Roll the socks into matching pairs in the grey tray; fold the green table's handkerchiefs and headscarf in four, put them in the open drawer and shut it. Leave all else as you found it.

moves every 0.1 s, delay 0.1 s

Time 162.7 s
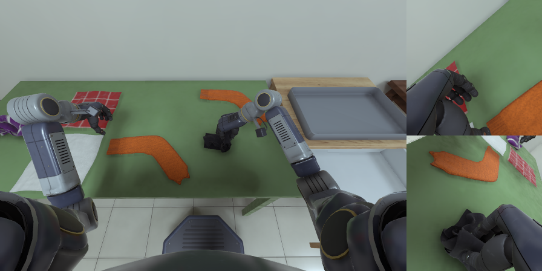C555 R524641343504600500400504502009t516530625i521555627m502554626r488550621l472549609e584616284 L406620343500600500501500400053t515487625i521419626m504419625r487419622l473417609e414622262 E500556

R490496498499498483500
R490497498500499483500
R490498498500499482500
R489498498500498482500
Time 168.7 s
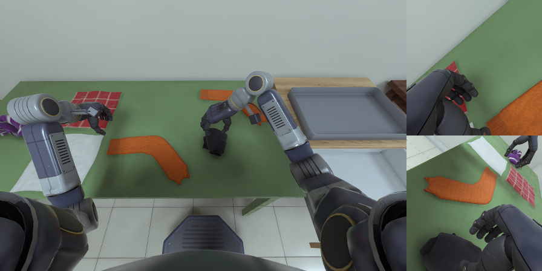C555 R513626341500600500400500491044t515517624i521576625m504577625r487577621l472578610e579611293 L407620343500600500501500400053t515487625i521419626m504419625r487419622l473417609e414622262 E500556

R501503499500501501500t500492500i500509500m500509500r500509500l500510500
R502506499500502502500t500483500i500517500m500517500r500517501l500517497
R502508498500502502500t500478500i500522500m500520500r500521501l500519494
R502509498500502502500m500515500r500516500l501510496
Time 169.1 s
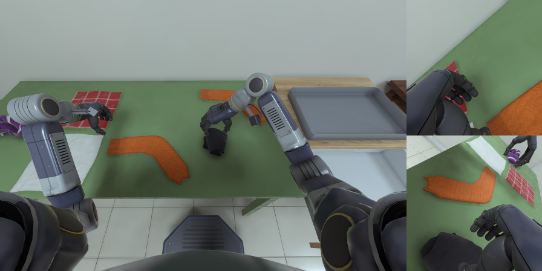C555 R513628341498600500400498493060t515510624i521584626m504585626r487585622l472589609e579612292 L407620343500600500501500400053t515487625i521419626m504419625r487419622l473417609e414622262 E500556

R502510499500503503500
R502511499500503503500l499505498
R502511499500502502500
R502512499500502502500
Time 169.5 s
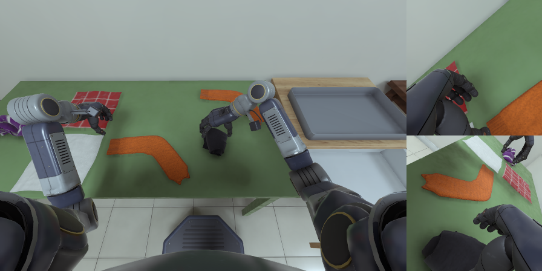C555 R514632341494600500400494497091t515494624i521600625m504600626r487601622l473599605e579616287 L407620343500600500501500400053t515487625i521419626m504419625r487419622l473417609e414622262 E500556

R501512499
R500512498
R500512499
R501512499501500501500
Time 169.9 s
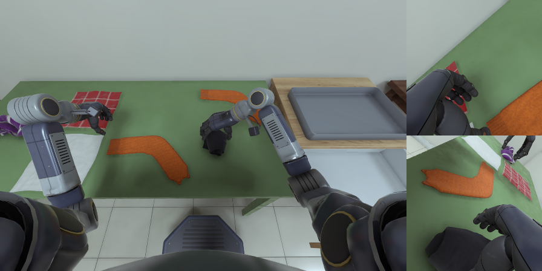C555 R514638341493600500400493499091t515494624i521600625m504600626r487601622l472600605e578618284 L407620343500600500501500400053t515487625i521419626m504419625r487419622l473417609e414622262 E500556

R501511499e502502496
R501511499
R501510499
R500509499
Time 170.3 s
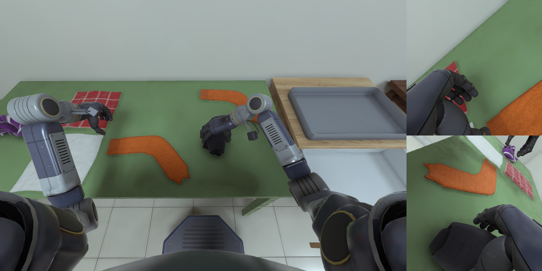C555 R514643341492600500400492499091t515494624i521600625m504600626r487601622l472600605e579620282 L407620343500600500501500400053t515487625i521419626m504419625r487419622l473417609e414622262 E500556

R500508499
R500507499500500501500
hold
hold
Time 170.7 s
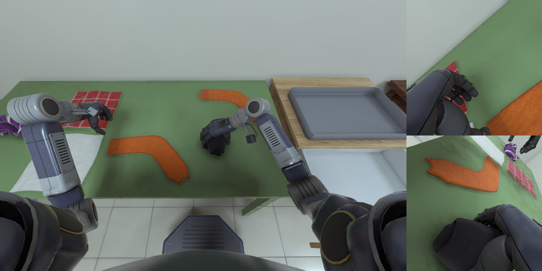C555 R514647341491600500400491499091t515494624i521600625m504600626r487601622l472600605e578621280 L407620343500600500501500400053t515487625i521419626m504419625r487419622l473417609e414622262 E500556

hold
R500500499t500510500i500491500m500492500r500492500l500493503
R499501499t500513500i500488500m500489500r500488500l500490504
Rt500512500i500489500m500489500r500488500l500489504
Rt500512500i500489500m500488500r500488500l500487501
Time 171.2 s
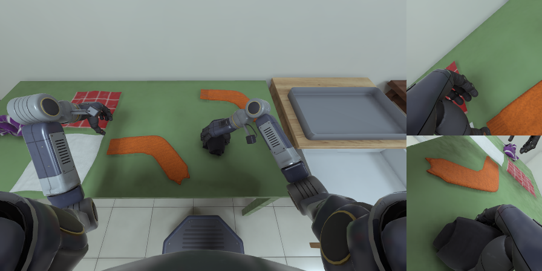C555 R513648341491600500400491499076t515502624i521592626m504593626r487594622l472592608e578621280 L407620343500600500501500400053t515487625i521419626m504419625r487419622l473417609e414622262 E500556

Rt500513500i500488500m500488500r500488500
Rt500512500i500489500m500488500r500488500
Rt500510500i500488500m500487500r500488500l500492499
Rt500509500i500488500m500487500r500488500l500489500
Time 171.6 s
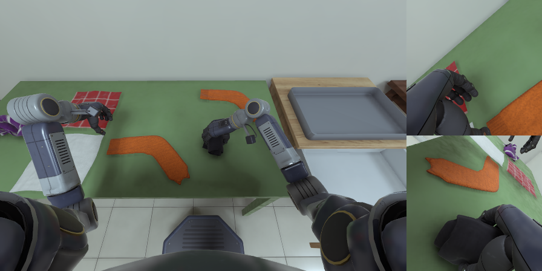C555 R513648341491600500400491499048t515516624i521578626m504579626r487579622l473579609e578621280 L407620343500600500501500400053t515487625i521419626m504419625r487419622l473417609e414622262 E500556

Rt500510500i500487500m500487500r500487500l500488500
Rt500510500i500487500m500487500r500487500l500488500
Rt500511500i500494500m500493500r500494500l500495500
Rt500512499i500494499m500494499r500494500l500494500
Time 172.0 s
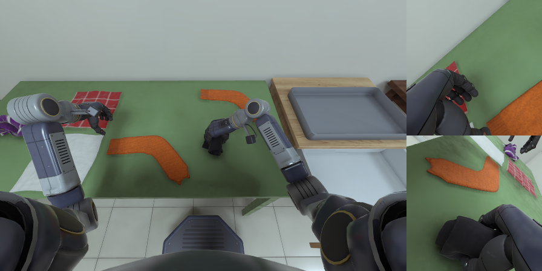C555 R513648341491600500400491499024t515525625i521563626m504563626r487563622l472565609e578621280 L407620343500600500501500400053t515487625i521419626m504419625r487419622l473417609e414622262 E500556

Rt501514496i499491497m500494497r500492500l500492500
Rt502526490i499483494m501489495r500491500l500491500
Rt504533485i499479492m501488495r501493499
hold
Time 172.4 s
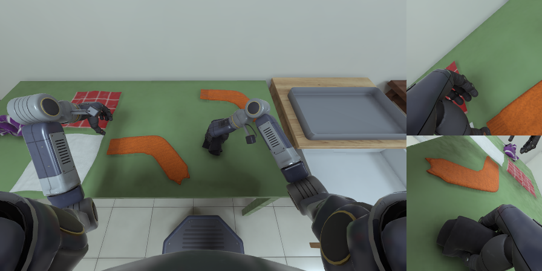C555 R513648341491600500400491499012t515531624i521558625m504558625r487555623l472556610e578621280 L407620343500600500501500400053t515487625i521419626m504419625r487419622l473417609e414622262 E500556

hold
Rt503530487i496483493m500490496r501494497l500498500
Rt502527489i496484494
Rt502524491i497485495m500491497r501495498
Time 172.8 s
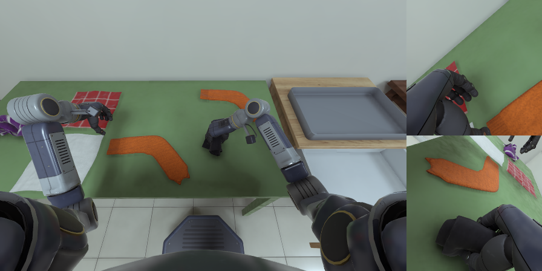C555 R513648341491600500400491499010t516532624i523557625m504557625r487554622l472553609e578621280 L407620343500600500501500400053t515487625i521419626m504419625r487419622l473417609e414622262 E500556

Rt502521493i500486495r500497499l501498500
Rt501518495i500487496m501493498r500498499
Rt501515496i500489497m501494498
Rt500513497i499491498
Rt500512498i499493498m501495499r500499500l500499500
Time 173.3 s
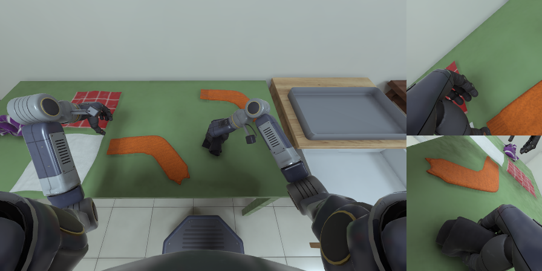C555 R513647341491600500400491499012t516529625i522556626m504556626r487552621l473550609e578621280 L407620343500600500501500400053t515487625i521419626m504419625r487419622l473417609e414622262 E500556

Rt500510498i499494498
Rt500510498m500496499
Rt500510498
Rt500509498
hold
Rt500508499i500495499
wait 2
Rt500509498
Rm501496499
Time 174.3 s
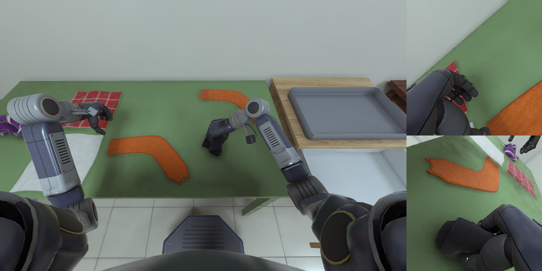C555 R513647341491600500400491499014t515527626i522556627m503555626r487552622l473549610e578621280 L407620343500600500501500400053t515487625i521419626m504419625r487419622l473417609e414622263 E500556

R501499499
R501490499500501502500
R502481499500502504500
R503475499500503505500
R503472499500504505500
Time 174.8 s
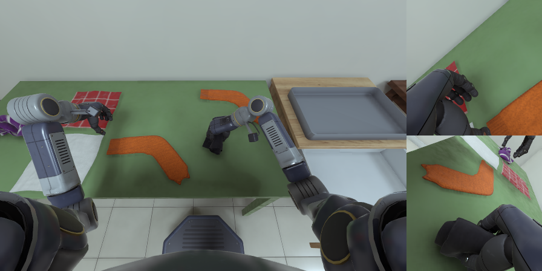C555 R514642341487599500401487501014t515527626i522556627m504555627r487552622l473549610e578621280 L407620343500600500501500400053t515487625i521419626m504419625r487419622l473417609e414622262 E500556

R505471499500508504500
R508472499500512502500
R512472500500514501500
R516472500500516500500
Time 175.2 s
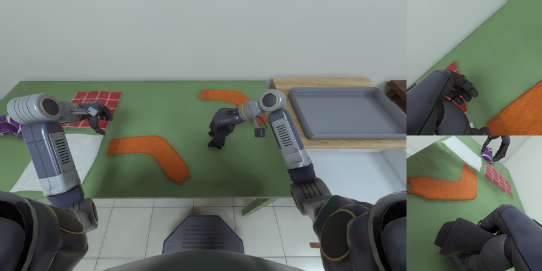C555 R516629341483598503403482515014t515527626i522556627m504555627r487552622l473549610e579621279 L407620343500600500501500400053t515487625i521419626m504419625r487419622l473417609e414622262 E500556

R522474501500517500500
R526475501500516500500
R530477501500515500500e511496497
R532479502500515500500e512496496
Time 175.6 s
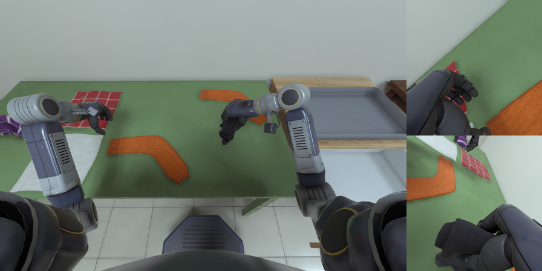C555 R526618342484598507410482539014t514527626i522556627m504555627r487552622l473549610e582621277 L407620343500600500501500400053t515487625i521419626m504419625r487419622l473417609e414622262 E500556

R533483503500514500500e510496496
R533485503500513500500e509497497
R531488502500511500500e509497497
R526491501500509500500
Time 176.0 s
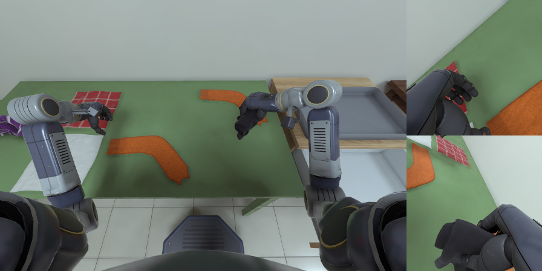C555 R541611344485598510420482557013t514527626i522555627m504555627r487552622l473549610e586619275 L406620343500600500501500400053t515487625i521419626m504419625r487419622l473417609e414622262 E500556

R515495500500506499500
hold
R501500499
hold
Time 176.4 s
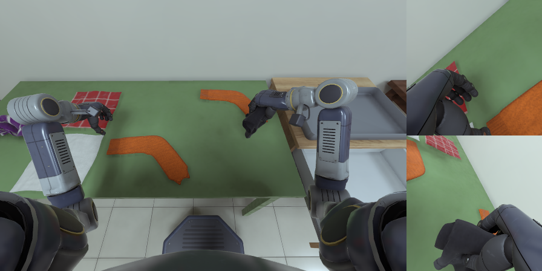C555 R546609344487598511424483563013t514527626i522555627m504555627r487552622l473549610e588619274 L406620343500600500501500400053t515487625i521419626m504419625r487419622l473417609e414622262 E500556

hold
hold
hold
hold
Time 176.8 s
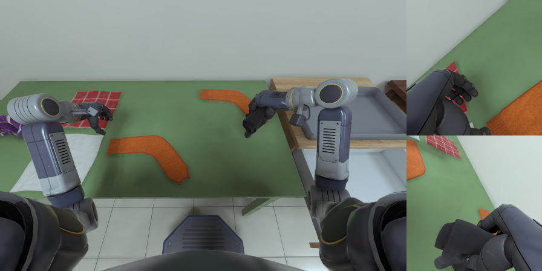C555 R547609344487599511424483563013t514527626i522555627m504555627r487552622l473549610e589619274 L406620343500600500501500400053t515487625i521419626m504419625r487419622l473417609e414622262 E500556

hold
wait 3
B505495500
B516486500
B527475500
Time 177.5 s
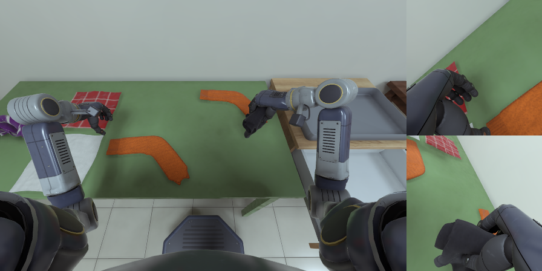C555 R547608345487599512424483562013t514527626i522555627m504555627r487552622l473549610e589619275 L407620344500600501501501400053t515487625i521419626m504419625r487419622l473417609e414622263 E500556

B533469500
B534468500
R501500500500500501500 B529472500
R496497496 B519482500
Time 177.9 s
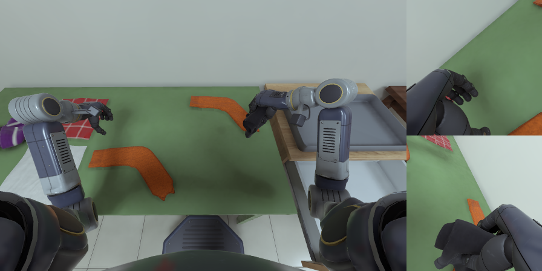C555 R546610344486598511424483563013t514527626i522555627m504555627r487552622l473549610e586618271 L406620343500600500501500400053t515487625i521419626m504419625r487419622l473417609e411622260 E500556

B507494500
R495496494
hold
hold
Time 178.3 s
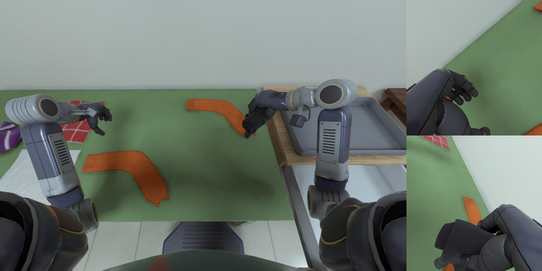C555 R546609344486598511424482562013t514527626i522555627m504555627r487552622l473549610e589619274 L406620342500600501501501400053t515487625i521419626m504419625r487419622l473417609e414622262 E500556

hold
hold
hold
hold
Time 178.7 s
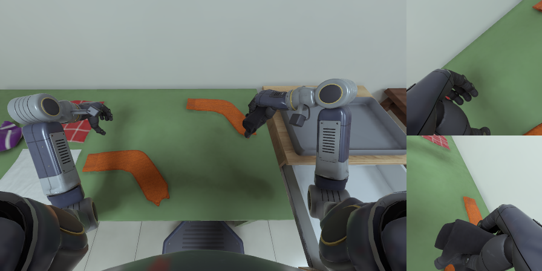C555 R546609345486598511424482562013t514527626i522555627m504555627r487552622l473549610e588619274 L406620343500600500501500400053t515487625i521419626m504419625r487419622l473417609e414622262 E500556

hold
hold
hold
hold
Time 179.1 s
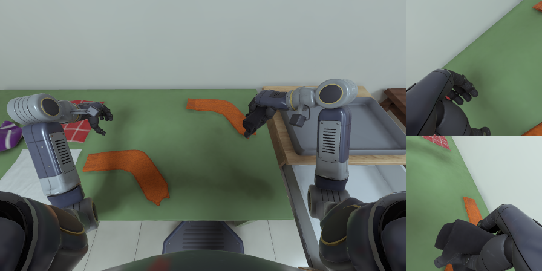C555 R546609345486598511424482562013t514527626i522555627m504555627r487552622l473549610e588619274 L407620343500600500501500400053t515487625i521419626m504419625r487419622l473417609e414622263 E500556

hold
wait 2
R510498502500503500500
R520497505500507500500
R525497506500509500500
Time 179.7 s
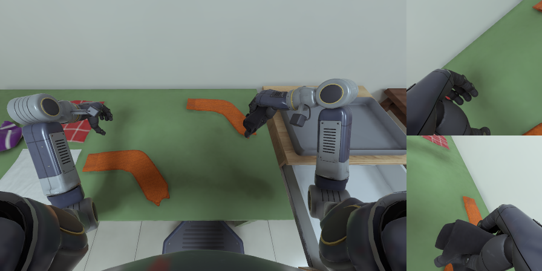C555 R548609345487598511425482564013t514527626i522555627m504555627r487552622l473549610e589618274 L407620343500600500501500400053t515487625i521419626m504419625r487419622l473417609e414622262 E500556

R527497507500510500500
R529497508500510500500
R531497509500511500500
R533497509500512500500
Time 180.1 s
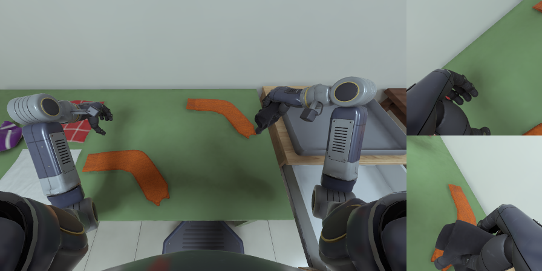C555 R560608349488598513435482574013t514527626i522555627m504555627r487552622l473549610e591618273 L406620343500600500501500400053t515487625i521419626m504419625r487419622l473417609e414622262 E500556

R535498509500513500500
R537498509501513499500
R538498510501513499500
R539498510500514500500e510493499
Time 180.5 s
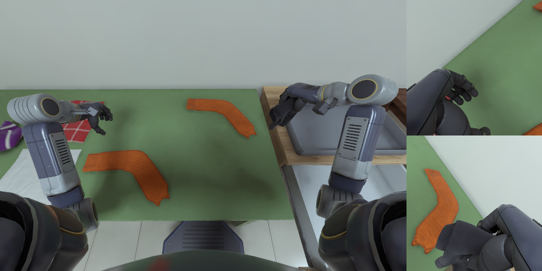C555 R576607354491598515451482585013t514527626i522555627m504555627r487552622l473549610e594616272 L406620343500600500501500400053t515487625i521419626m504419625r487419622l473417609e414622262 E500556

R540499510500515500500
R541499510500515499500
R541499510500515500500
R542499510500514500500
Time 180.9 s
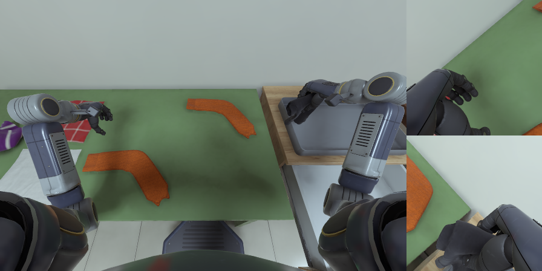C555 R594607359495599516471483594013t514527626i522555627m504555627r487552622l473549610e597613272 L406620343500600500501500400053t515487625i521419626m504419625r487419622l473417609e414622262 E500556

R543499510501514499500
R546500510501513499500
R548501511500513500500
R549501512500513500500e513485505
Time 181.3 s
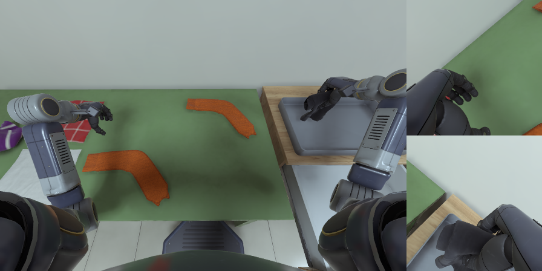C555 R614607364498598517491483598013t513527626i522555627m504555627r487552622l473549610e601610274 L406620343500600500501500400053t515487625i521419626m504419625r487419622l473417609e414622262 E500556

R548502511500513499500
R545503510500512499500
R542503509501512499500
R537503507501512499500
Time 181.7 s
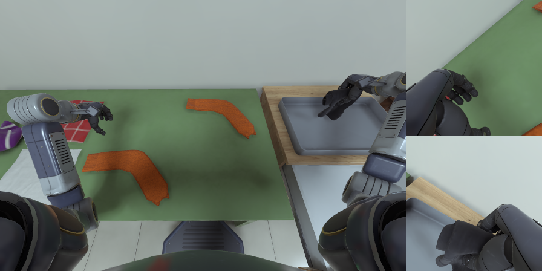C555 R635608370501599517510483598013t513527626i522555627m504555627r487552622l473549610e606603277 L406620343500600500501500400053t515487625i521419626m504419625r487419622l473417609e414622262 E500556

R531504506500511500500
R524505504500510500500
R519506502501510499500
R514511500501508499500
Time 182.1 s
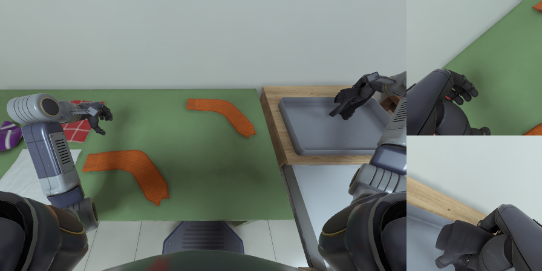C555 R650610373504599516526483595013t513527626i522555627m504555627r487552622l473549610e608598280 L406620343500600500501500400053t515487625i521419626m504419625r487419622l473417609e414622262 E500556

R509516499500505499500
R505521499500503500500
R503523499500502500500
R502514499
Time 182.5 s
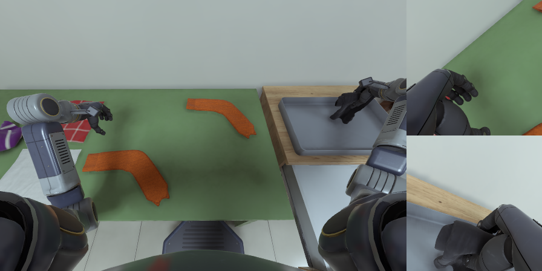C555 R655618373506599516535483592013t513527626i522555627m504555627r487552622l473549610e606600279 L406620343500600500501500400053t515487625i521419626m504419625r487419622l473417609e414622262 E500556

R500504499
hold
R499498499500501500500
hold
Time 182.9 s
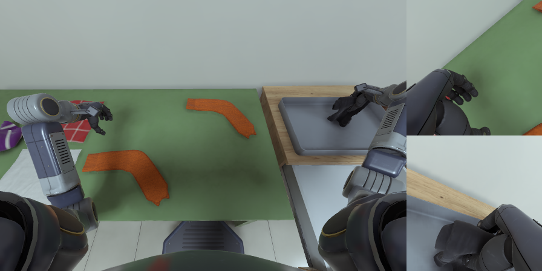C555 R656622373506599516535483592013t513527626i522555627m504555627r487552622l473549610e606601279 L406620343500600500501500400053t515487625i521419626m504419625r487419622l473417609e414622262 E500556

hold
hold
hold
hold
R499498499
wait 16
R500499499501500500500
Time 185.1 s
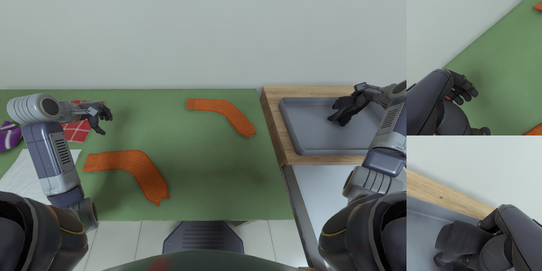C555 R656621373506599516536483592013t513527626i522555627m504555627r487552622l473549610e606601279 L406620343500600500501500400053t515487625i521419626m504419625r487419622l473417609e414622262 E500556

R499501498504500498500
R498503496508500497500
R497505494510500496500
R497506493511500496500e489520482
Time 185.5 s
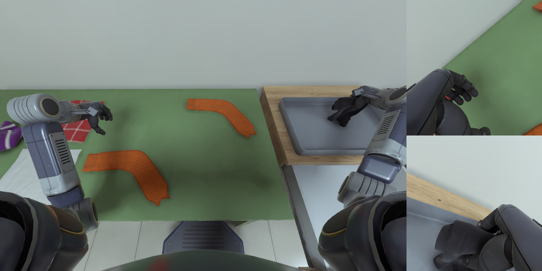C555 R655623373509597524535474590013t513527626i522555627m504555627r487552622l473549610e604605277 L406620343500600500501500400053t515487625i521419626m504419625r487419622l473417609e414622262 E500556

R497507492512500495500
R497508491512500495500
R496509490508500497500
R495510488504500499500
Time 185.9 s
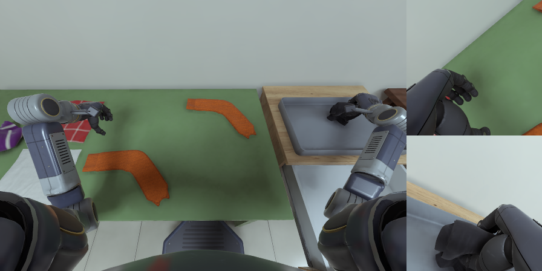C555 R654626370516590540533457584013t513527626i522555627m504555627r487552622l473549610e598615268 L406620343500600500501500400053t515487625i521419626m504419625r487419622l473417609e414622262 E500556

R494512486502500499500
R493513484
R493513484
R494513484498500501500
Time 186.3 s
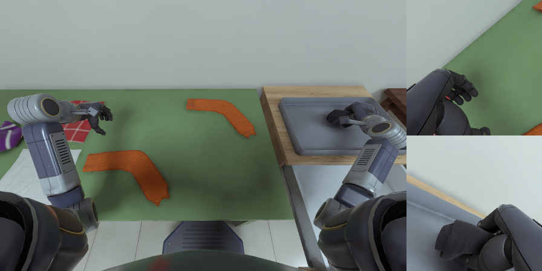C555 R652632364517589542532455583013t513527626i522555627m504555627r487552622l473549610e592620263 L406620343500600500501500400053t515487625i521419626m504419625r487419622l473417609e414622262 E500556

R494514485492500504500
R495515486486500506500
R497510491484500507500
R498506497483500507500
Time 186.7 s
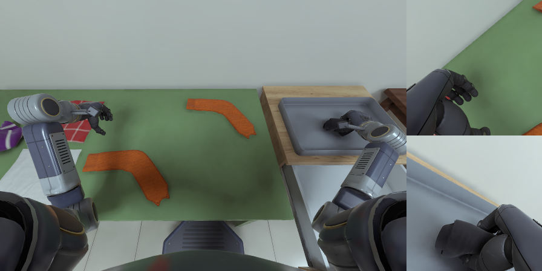C555 R650639358511595529534469589013t513527626i522555627m504555627r487552622l473549610e591622261 L406620343500600500501500400053t515487625i521419626m504419625r487419622l473417609e414622263 E500556

R500503501483500507500
R502501504483500507500
R502500506484500506500
R502500506484500506500
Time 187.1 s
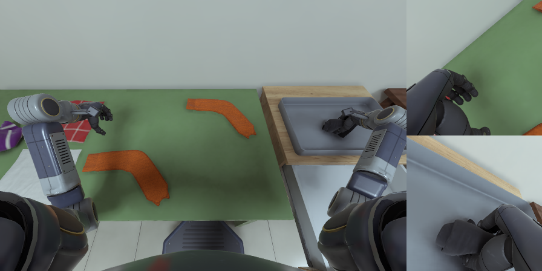C555 R650640358500600503536497593013t514527626i522555627m504554627r487552622l473549610e599613269 L406620343500600500501500400053t515487625i521419626m504419625r487419622l473417609e414622262 E500556

R502500506485500506500
R502499507486500505500
R503499507486500505500
R503500506487500505500
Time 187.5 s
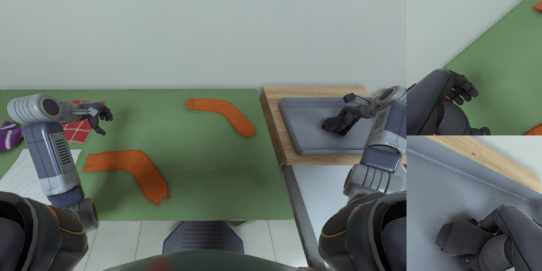C555 R650641360492598480535522591012t514527626i522555627m504554627r487552622l473549610e605600281 L406620343500600500501500400053t515487625i521419626m504419625r487419622l473417609e414622262 E500556

R502500505490500504500
R502500504492500503500
R501499503493500502500
R499499500496500501500
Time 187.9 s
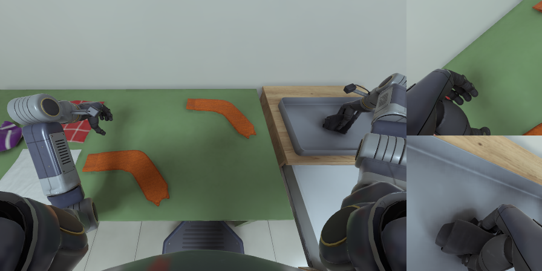C555 R651641362486592465533538586012t514527626i521555627m504554627r487552622l473549610e606583294 L406620343500600500501500400053t515487625i521419626m504419625r487419622l473417609e414622262 E500556

hold
hold
hold
hold
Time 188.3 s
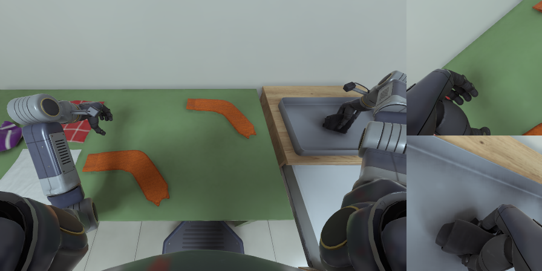C555 R651641362486592463533540586012t514527626i521555627m504554627r487552622l473549610e605577298 L406620343500600500501500400053t515487625i521419626m504419625r487419622l473417609e414622262 E500556

R498499498
R497500498
R498500497
hold
